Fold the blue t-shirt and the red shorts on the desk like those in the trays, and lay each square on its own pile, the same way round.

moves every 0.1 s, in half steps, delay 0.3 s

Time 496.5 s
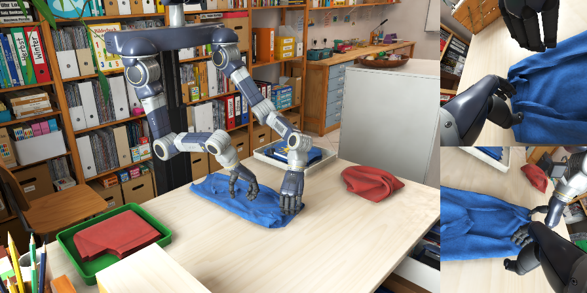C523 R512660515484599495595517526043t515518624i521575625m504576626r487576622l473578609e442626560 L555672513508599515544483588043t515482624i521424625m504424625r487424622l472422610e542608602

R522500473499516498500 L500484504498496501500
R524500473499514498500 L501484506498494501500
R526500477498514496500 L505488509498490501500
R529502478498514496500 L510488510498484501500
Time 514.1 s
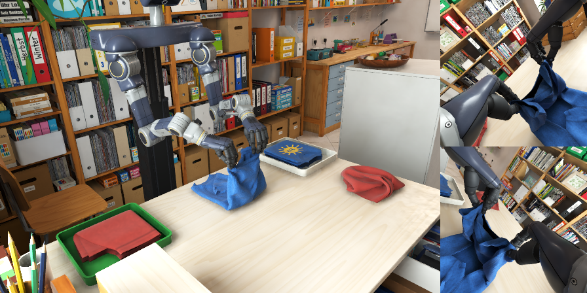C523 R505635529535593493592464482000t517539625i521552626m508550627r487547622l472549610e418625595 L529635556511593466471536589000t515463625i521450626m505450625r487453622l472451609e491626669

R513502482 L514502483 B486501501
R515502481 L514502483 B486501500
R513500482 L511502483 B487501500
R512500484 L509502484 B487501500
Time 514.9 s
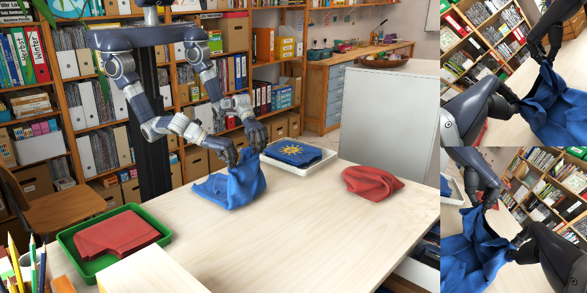C523 R505635529535593493592464482000t517539625i521552626m508550627r487547622l472549610e419621599 L529635557511593466471536589000t515463625i521450626m505450625r487453622l472451609e493622672

R508500489 L505500488 B492501500
R506500490 L504500491 B492501500
R505502493 L506502494 B493500500
R503500494 L503502496 B494500501
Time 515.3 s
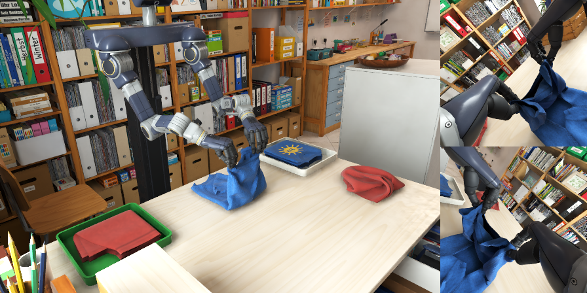C523 R505635529535593493592464482000t517539625i521552626m508550627r487547622l472549610e419619600 L529635557511593466471536589000t515463625i521450626m505450625r487453622l472451609e494620672

R502500495 L500502496 B495501500
R503502496 L500502496 B495501500
R502500499 L499500498
R500500500 L497502499 B498500501
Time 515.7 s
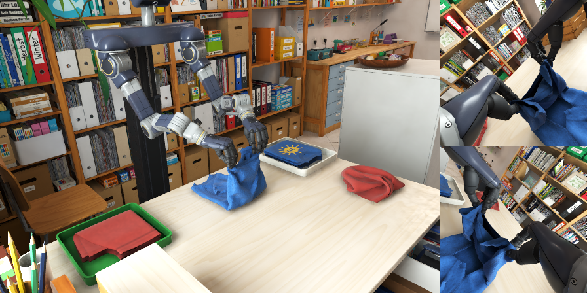C523 R505635530535593493592464482000t517539625i521552626m508550627r487547622l472549610e419617600 L529635557511593466471536589000t515463625i521450626m505450625r487453622l472451609e493619673

R500502500 L500504500
hold
hold
hold
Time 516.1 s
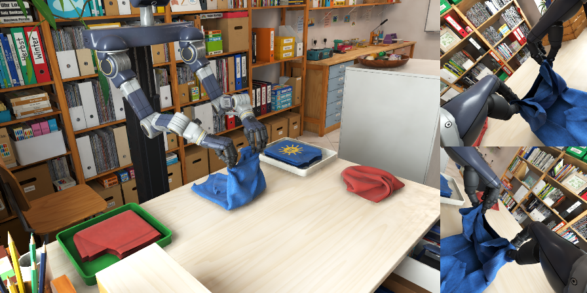C523 R505635529535593493592464482000t517539625i521552626m508550627r487547622l472549610e419617600 L529635557511593466471536589000t515463625i521450626m505450625r487453622l472451609e494618673

hold
hold
hold
R498500505 L498500505
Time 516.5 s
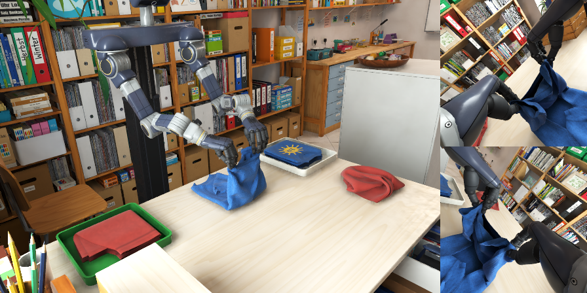C523 R505635529535593493592464482000t517539625i521552626m508550627r487547622l472549610e420617600 L529635557511593466471536589000t515463625i521450626m505450625r487453622l472451609e494618673

R497500506
R491504509499500498500 L493504508497500499500
R486510512 L484510513
R480516518500500496500 L476518519497500499500
R474520523499500494500 L471522522495502498500
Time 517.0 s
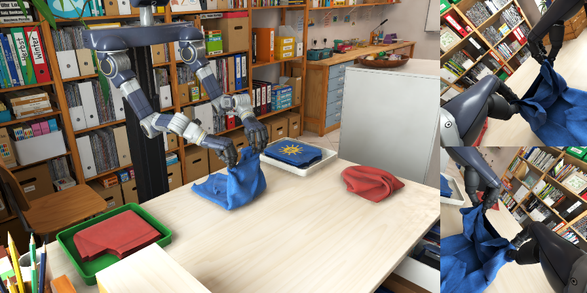C523 R504635530535593493592464482000t517539625i521552626m508550627r487547622l472549610e419617601 L529635557511593465471536589000t515463625i521450626m505450625r487453622l472451609e494618673

R469524526499502494500 L468526524495502498500
R468526524499502494500 L467528527495500498500
R468528524499500494500 L467528527494500497500
R469528526499500494500 L467530527492502498500
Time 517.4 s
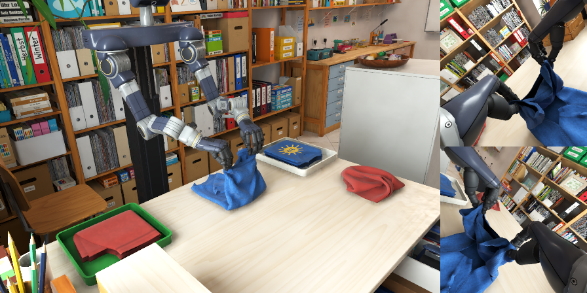C523 R500638533538592492590461483000t517539625i521552626m508550627r487547622l472549610e415620604 L524638560512592462472539587000t515463625i521450626m505450625r487453622l472451609e489621677

R469530526499500494500 L469532528493502499500
R470530525499502494500 L469530528495500498500
R471530527499500494500 L469530528495500498500
R471530527498500492500 L469532528495502498500
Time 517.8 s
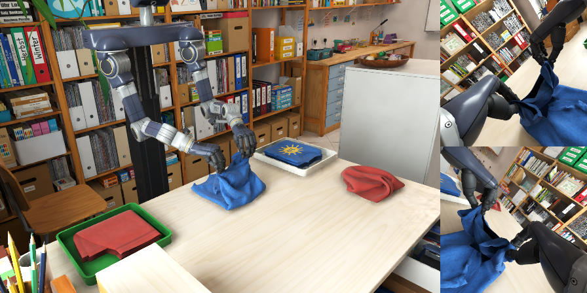C523 R493644538543590491588456483000t517539625i521552626m508550627r487547622l472549610e405624609 L518644565513590458473544585000t515463625i521450626m505450625r487453622l472451609e478626684

R471532527498500492500 L470534529495500498500
R471534527499500494500 L471534531493500499500
R473532526499500494500 L472536533493502499500
R473534526499500494500 L472536533495500498500
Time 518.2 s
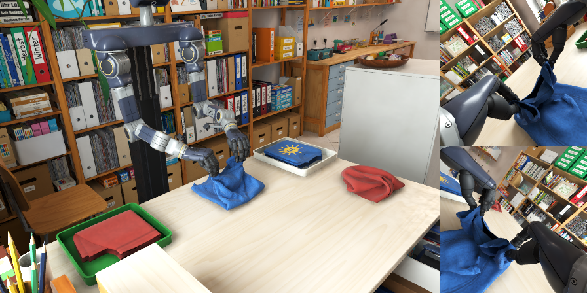C523 R488649542547588490586452483000t517539625i521552626m508550627r487547622l472549610e396627614 L512649569514588455473548584000t515463625i521450626m505450625r487453622l472451609e468628689

R474536528499500494500 L474536532494500497500
R474534528499500494500 L475536529492502498500
R477532524499500494500 L477534528493502499500
R480528522497500495500 L479530525495502498500
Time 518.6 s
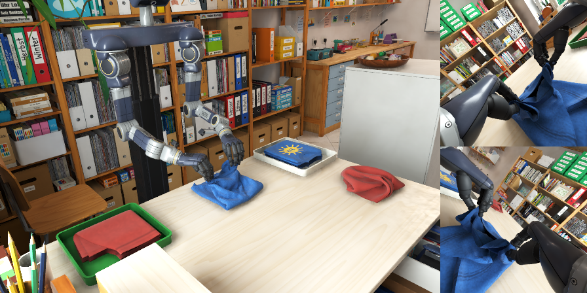C523 R482657547552585490583447483000t517539625i521552626m508550627r487547622l472549610e386628619 L506657575516585450474552581000t515463625i521450626m505450625r487453622l472451609e455628693

R484522517497500495500 L485524519496500497500
R489516513 L491518516497500499500
hold
hold
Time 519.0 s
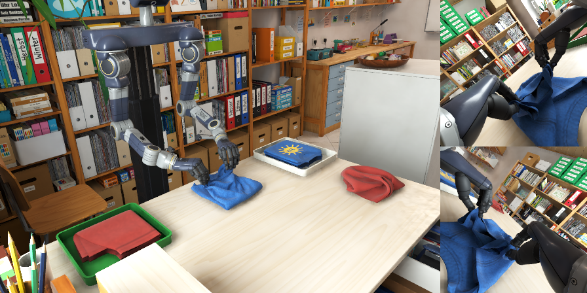C523 R477663552555582489581443484000t517539625i521552626m508550627r487547622l472549610e378628621 L501663579517583446475556579000t515463625i521450626m505450625r487453622l472451609e446626696

L498504505
hold
hold
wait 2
R491504505499500498500 L498506513497500499500
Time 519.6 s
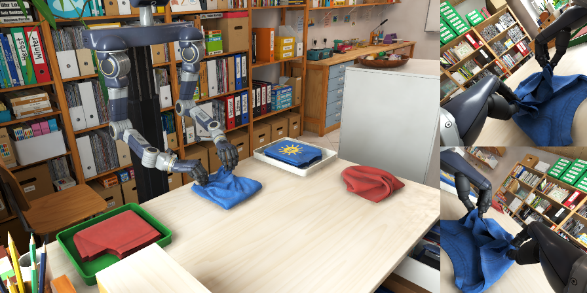C523 R477665552556582489580443484000t517539625i521552626m508550627r487547622l472549610e376628622 L500665580517582446475557579000t515463625i521450626m505450625r487453622l472451609e444626697

R484508509 L497510520495500498500
R476512511498502496500 L494512526
R474512511498502496500 L490514528496500500500
R475512513500500496500 L489514526495500498500
R477514517 L486516525
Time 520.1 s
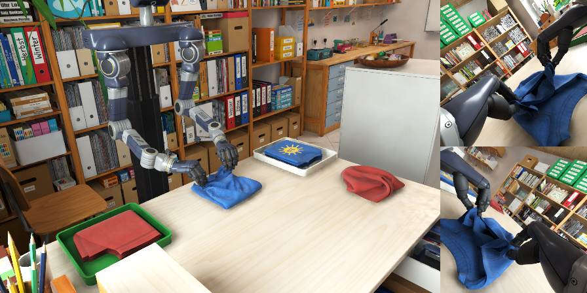C523 R475665553557581488580442484000t517539625i521552626m508550627r487547622l472549610e375628622 L500665582518581444475558577000t515463625i521449626m505450625r487453622l472451609e443626697

R478514519498500496500 L484516525497500499500
R478514519 L482514521
R482512517 L483514518497500499500
R487510514 L488510516
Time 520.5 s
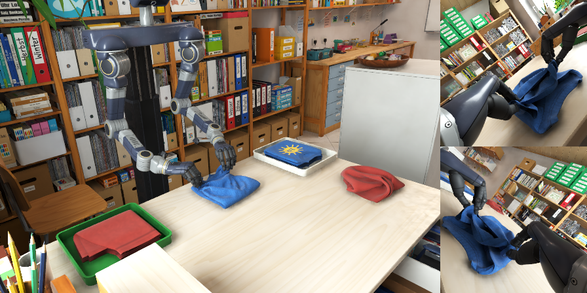C523 R470668555559580488578440484000t517539625i521552626m508550627r487547622l472549610e371627624 L498668587518580443476560576000t515463625i521449626m505450625r487453622l472451609e438624699

R493506508499500498500 L492508511
hold
hold
hold
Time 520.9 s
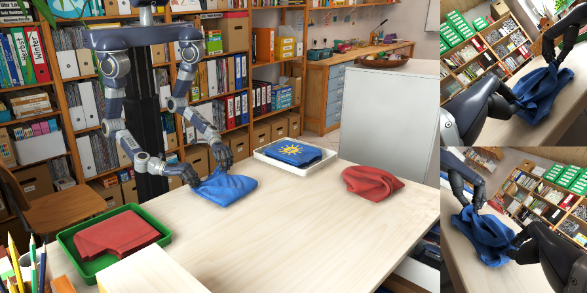C523 R467670558560579488577439484000t517539625i521552626m508550627r487547622l472549610e367626626 L495670590519579441476562575000t515463624i521449626m505450625r487453622l472451609e433622699

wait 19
R498500505t502534483i499481492 L498500505t504468484i498519491m500508496l500500501
R498498505t501520491i500491496m497497497r499508501l499506501 L498498505t502481492i499507497m499499499r499492501l498493502
R498496505t499494499i501511500m497514499r499522501l498518501 L497498504t500505499i500488500m499486500r499476502l498482502
Rt498478500i501523499m498522500r499525501l499527500 L497498504t500522501i500480500m500476501r498471501l500476500
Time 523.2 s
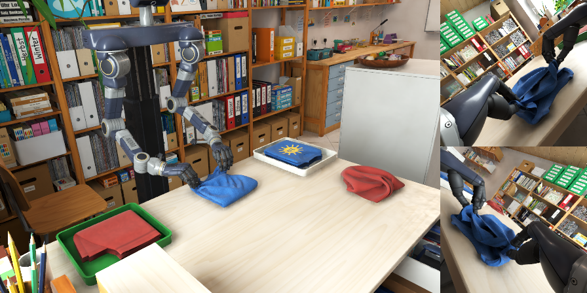C523 R467670558561579488577438484000t517539625i521552626m508550627r487547622l472549610e367626626 L495670590519579441476561575000t515463624i521449626m505450625r487453622l472451609e433622700

R499498503t498475500i500523499m498526500r501516499l501521499 Lt500525501i500479499m500478500r500480499
R499500503t499482500m499515499r501508499 Lt500517500i500483499m500486500r502491498
Rt500494500i500505500r501506499l502505499 Lt500505500i500492500m500495500l502493499
Rm500501500
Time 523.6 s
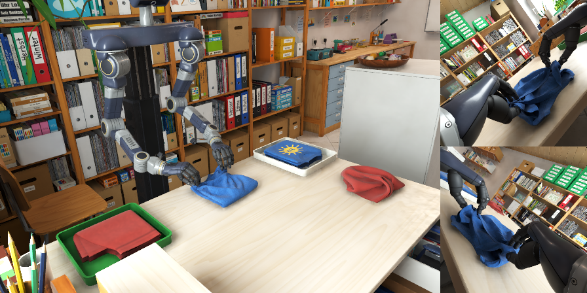C523 R466669558561579488577438484025t515527625i521568626m505567626r486570623l470572611e366626626 L495669590519579441476562575026t515474625i521434626m504431626r485427624l470430611e433622700

Rt500501500 Lt500499500
Li500501500
hold
hold
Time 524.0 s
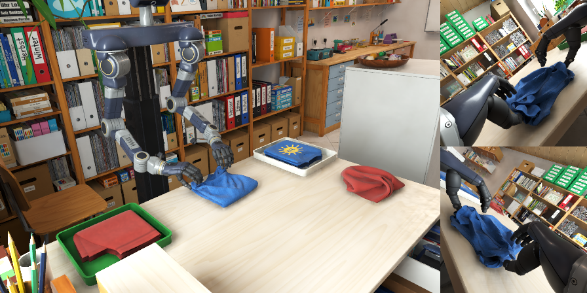C523 R466669558561579488577438484045t515516625i521577626m504577625r487577622l473579609e366626626 L495669590519579441476562575045t515483624i521423626m504423625r488422622l473421609e432622700

hold
hold
L499504503
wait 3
R492500506 L496502509
R486498508 L492500515
R478496510 L489496522
R474494511 L487496527
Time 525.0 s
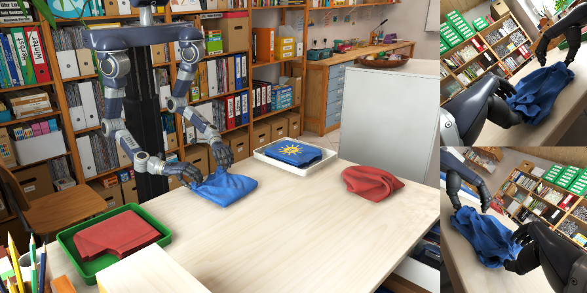C523 R466669558561579488577438484045t515517625i521577626m504577626r487577622l473579609e366626626 L495669590519579441476562575045t515483624i521423626m504423625r488422622l473421609e433622700

R472494515 L487496530
R473492517e497500495 L487496530
R475492516499500503500 L488494529501500502500
R475492516500500504500 L487494527504502503500e504502500
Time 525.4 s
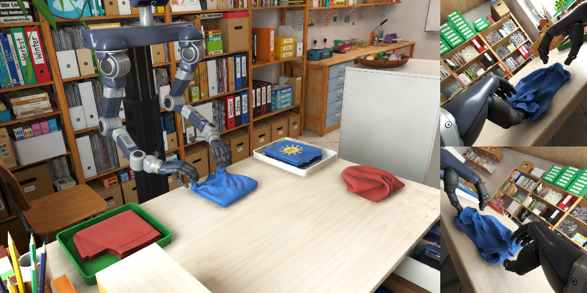C523 R462667559561579488577438484045t515517625i521577626m504577626r487577622l473579609e363625628 L493668594519579441476562575045t515483624i521423626m504423625r488422622l473421609e429620701

R475492516501500506500 L486494525505502502500
R475492518501500506500 L487496527506500503500
R476492519500500509500 L485494526508500502500
R476494519500500509500 L486494525508500502500
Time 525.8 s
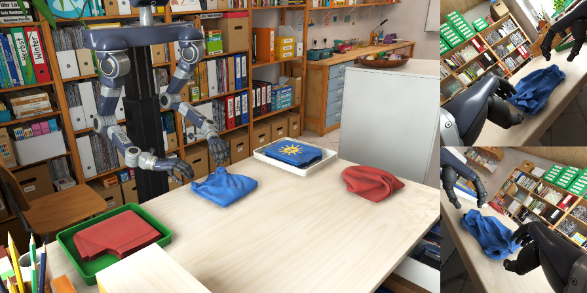C523 R456665562559580488578440484045t515517625i521577626m504577626r487577622l473579609e356622630 L491665600518580443476560576045t515483624i521423626m504423625r488422622l473421609e424617703

R482494517502500508500 L487496523506500503500
R486496512501500506500 L492500518505500502500
hold
R497502506
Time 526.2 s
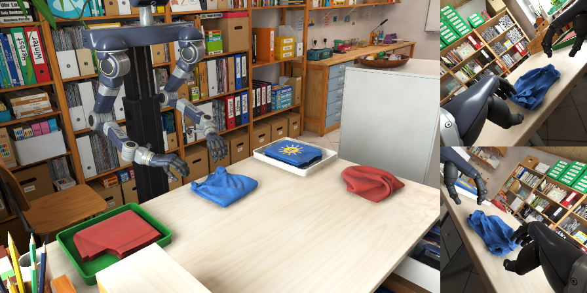C523 R451663565554584489582445483045t515517625i521577626m504577626r487577622l473579609e351619632 L488663605516584448475555580045t515483624i521423626m504423625r488422622l473421609e420614706

hold
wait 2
Le531520499
Le542522511
L496504505e545522512
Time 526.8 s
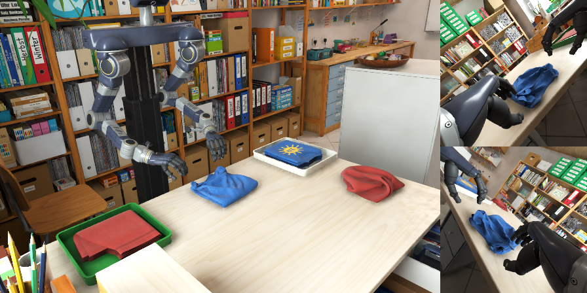C523 R450663566552585489583447483045t515517625i521577626m504577626r487577622l473579609e349618632 L487663606516585450475553581045t515483624i521423626m504423625r488422622l473421609e419613707

L497504506e544522510
L497504506500500500500e543522509
R501502502499500503500t500493500i500507500m500507500r500507500l500507500 L498504501501500502500t500507500i500493500m500493500r500493500l500493500e537522496
R507502501500502504500t500488500i500512500m500512500r500513500l500510500 L500504496504498503500t500513500i500487500m500488500r500488500l500490500e526522477
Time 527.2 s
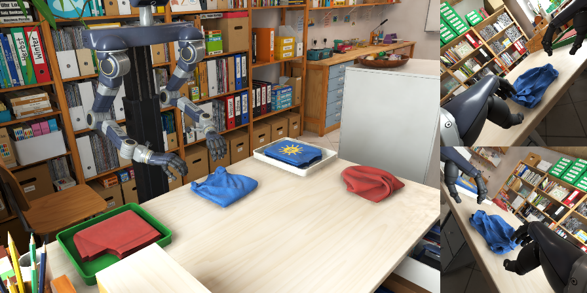C523 R450663566552585489583447483045t515517625i521577626m504577626r487577622l473579609e349618632 L487663606516585450475553581045t515483624i521423626m504423625r488422622l473421609e423614712

R517502498502502508500t500489500r500511500 L501504488506498503500
R524502494502504512500 L503504480511498503500
R528502492502504517500l500502499 L506504477516496505500l500498499e507526428
R528500494503504519500 L509504479519496506500e514526429
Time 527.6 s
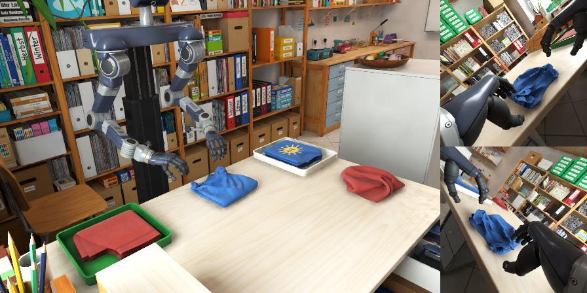C523 R451663566551586489584448482058t515511625i521584626m504584626r487584622l472587610e349618632 L487663605515586451474551582058t515489625i521416626m504416626r488416622l473413610e428616715

R528502494504504520500 L508502482519496506500e522526431
R526504493505504522500 L507502483520496507500e531526436
R521506493503504523500 L507504483521496509500l499496499e544530442
R520508494504502525500 L506510486521498509500
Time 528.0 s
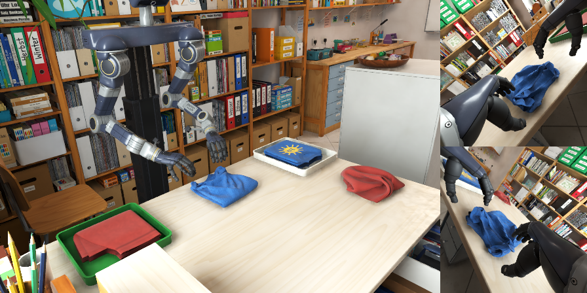C523 R457663564540591491589459479069t515504625i521589626m504589625r487590622l473588609e354622627 L488663599513591461470541586070t515496624i521411626m504411625r488411622l473412609e426618706

R518514495505500527500 L505514488523498508500
R515520494506500524500 L502520492523498508500
R512526498504500520500 L503524496520498507500
R505528502504500516500 L499528503513498507500
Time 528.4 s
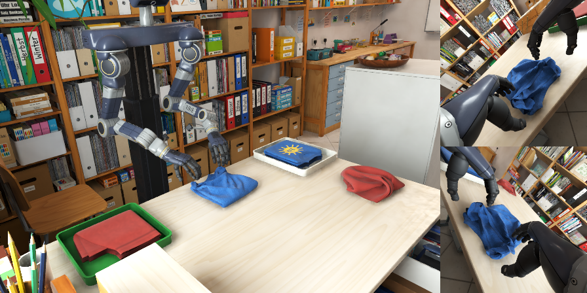C523 R461664562524597494594475476069t515504625i521589626m504589625r487590622l473588610e365626624 L490664595508597477466525591070t515496624i521411626m504411625r488411622l473410609e429621696

R502528504501500511500 L497528506506500503500
R499528503499500507500 L497526506504502503500
R497526504500500504500 L497522506
R499520503 L498518508500500500500
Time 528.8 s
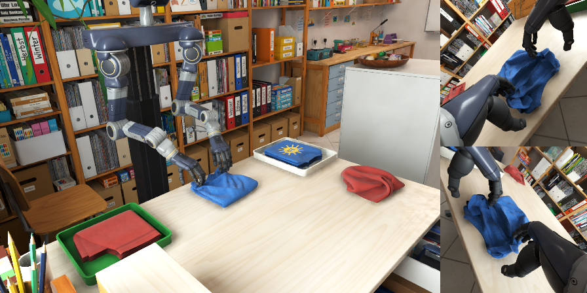C523 R464669561510599497596490475069t515504625i521589626m504589625r487590622l473588610e375628621 L491669593504600491463509593070t515496624i521411626m504411625r488411622l472408608e440625692

R499514503 L497512506
R497508504 L495506507498500501500
hold
hold
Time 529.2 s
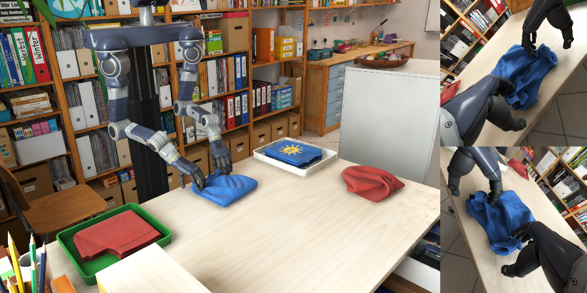C523 R464674561505600499597495475069t515504625i521589626m504589625r487590622l473588610e376628621 L491675594502600495463505593070t515496624i521410626m504411625r488410622l472408608e442626692

hold
hold
Lm500499500
R499502503
hold
R498502501
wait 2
Lm500500501
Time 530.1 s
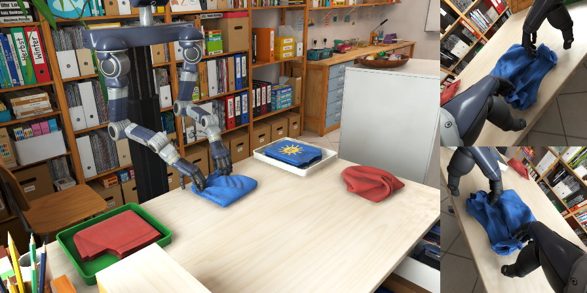C523 R464675561505600499597494475070t515504625i521589626m504589625r487590622l473588610e376628621 L491675594502600495463506593071t515496624i521410626m504411625r488410622l472408608e442626692

Rm501500499
hold
Lm500499501
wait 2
R498504505m499500501 L497504506
R498506505 L497506506
R499508503 L496508509m500499500
R497508504 L494508510
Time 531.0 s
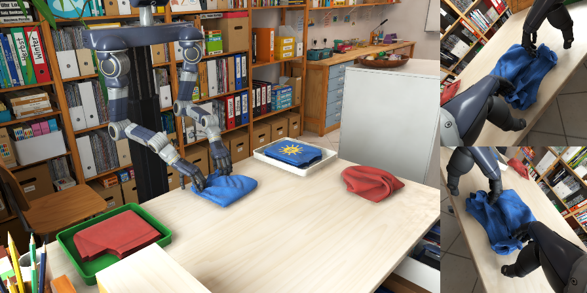C523 R464675560505600499597494475070t515504625i521589625m505590624r487590622l473588610e377628621 L491675594502600495463506593071t515496624i521410626m504411626r488410622l472408608e442626692

R495506507500502500500 L492508511
R490504515 L490506515499502503500
R485504519501502502500 L486506517499504503500i500501500
R480506522500504500500i499500500 L483506518498504501500
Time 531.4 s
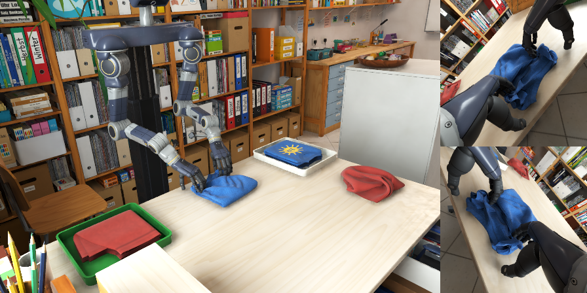C523 R464676561506600498597494475070t515504625i521589625m504590625r487590622l473588610e376628621 L491676594503600494463506593071t515496624i521410626m504411625r488410622l472408608e442626692

R479506525498504501500m500498500 L480506522498506501500e510502497
R477506528498504501500m501498500 L478506523i500501499m500504501e510504497
R477504528500504500500 L482506521499504503500m500505501e512506498
R479506525500504500500 L484508520498506501500m500506501
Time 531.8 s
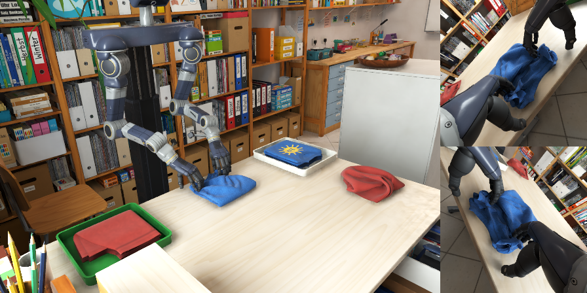C523 R461676564506600498596493473071t515504625i521589625m504591625r487590622l473588610e371627622 L489676596503600493465508593073t515496624i521410626m504407625r488410622l472408608e437624693

R483506523500504500500m500497501 L484508520498506501500i500501500m501507501
R484506520499504498500i501500500 L484508517496506502500m501507500
R484506520498504496500m500497500 L486510517496504500500i500500501m501508500
R483508518497504495500 L486510517494504501500e525510509
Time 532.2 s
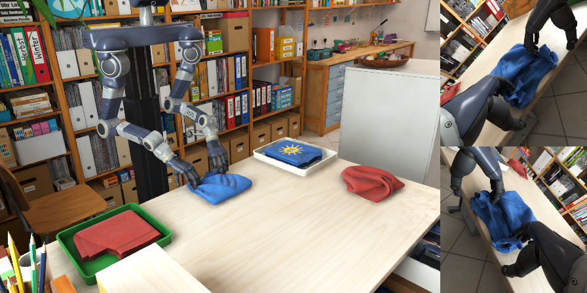C523 R457676568507600498595492471070t515504625i520589625m504590625r487590622l473588610e363625623 L487676599504600491467509594072t515496624i521411625m503407625r488410622l472408608e430622694

R483510518498502492500 L486510517493506499500m501508500e530510513
R484510520497502490500 L486512517490506498500e526510511
R485512519495504487500 L486514517488506499500
R486510517495504487500e489496492 L488514516490506498500
